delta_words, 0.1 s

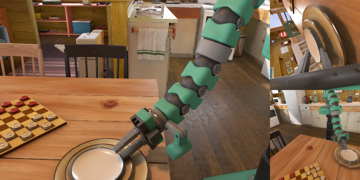R -36 412 451, -77 44 -46, 38 90 21, 28. Camera 459, 0 45 90, 100 -1 0

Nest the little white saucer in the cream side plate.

R right 8 up 5 away 5
